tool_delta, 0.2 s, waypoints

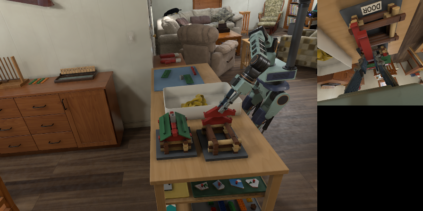R 279 564 934, -60 80 -2, 4 0 -100, 22. Base. Camera 764, -4 49 87, 100 9 0

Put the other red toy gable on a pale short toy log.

R500500500500500500478 B501529500
